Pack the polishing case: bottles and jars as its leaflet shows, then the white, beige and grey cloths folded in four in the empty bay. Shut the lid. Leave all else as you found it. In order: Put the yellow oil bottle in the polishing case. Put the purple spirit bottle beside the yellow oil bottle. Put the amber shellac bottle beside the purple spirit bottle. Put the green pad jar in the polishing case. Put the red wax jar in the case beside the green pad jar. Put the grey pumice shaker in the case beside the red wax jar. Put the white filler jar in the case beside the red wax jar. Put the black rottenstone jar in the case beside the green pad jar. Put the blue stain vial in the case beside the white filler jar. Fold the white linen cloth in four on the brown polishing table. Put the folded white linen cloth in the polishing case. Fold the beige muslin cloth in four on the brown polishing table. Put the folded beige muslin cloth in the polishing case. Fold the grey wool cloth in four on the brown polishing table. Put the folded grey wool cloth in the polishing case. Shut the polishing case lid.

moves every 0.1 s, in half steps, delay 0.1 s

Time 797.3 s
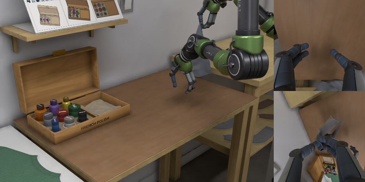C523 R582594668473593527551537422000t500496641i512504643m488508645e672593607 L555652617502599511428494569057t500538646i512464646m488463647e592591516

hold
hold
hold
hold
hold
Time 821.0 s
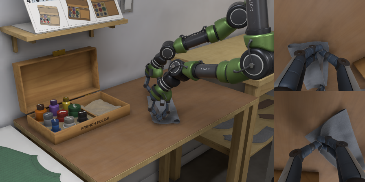C523 R525674646500599489589495455000t500496641i512503643m488508645e612572624 L529674584499599511400498508000t500507643i512500645m488500645e603590518

hold
hold
R504496501 L504498501
hold
hold
hold
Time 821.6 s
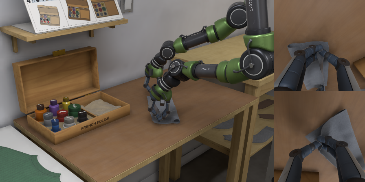C523 R525674646500599489589495455000t500496641i512503643m488508645e612572624 L529674585499599511400498508000t500507643i512500645m488500645e603590518

hold
R501498499t500519489 L500498500t500476485i500518489m500519488
R499498499t500512494i500493496m500487494 L499498499t500482490i500512493m500512492
R497496497t500499501i500503501m500498499 L496496499t500497498i500496499m500497498
R496496499t500488504i500511503m500506501 L494496497t500504502i500490502m500490501
R496496499t500483504i500515503m500511501 L494496497t500514502i500481502m500482501
Rt500486504i500512503m500509502 L496498499t500510503i500487502m500488502
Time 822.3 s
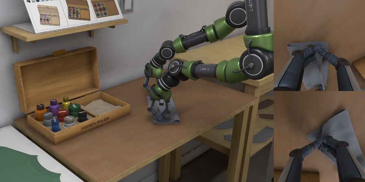C523 R524674646500599490589495455000t500494642i512507644m488509645e611572624 L528673585499599511400498508000t500507643i512496645m488495645e603590518

R499498499t500489501i500511501m500510501 L494498500t500513501i500486501m500486501
R497496500t500496500i500505500m500505500 L494498500t500504500i500495500m500495500
R496496499t500494500i500507500m500508500 L494496500t500508500i500492500m500492500
R496496499t500497500i500504500m500504500 L496496499t500503500i500497500m500497500
R497496497t500496500i500504500m500505500 L496496499t500505500i500495500m500495500
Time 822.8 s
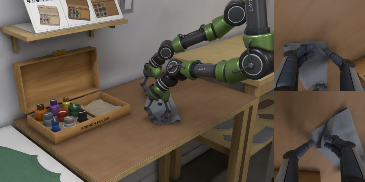C523 R523673646500599490589495455028t500477645i512522647m488521646e609570625 L527673584499599511400498508026t500522645i512479647m488479646e603590519

R497494500 L496494499
R497480500 L496478499
R500460500t500498500i500502500 L497460500t500502500
R511444494500504500500t500499500i500501500 L497444503500502500500t500501500m500499500
R528438488501508501500t500497500i500503500m500502500 L500440508500506500500t500502500i500498500m500498500
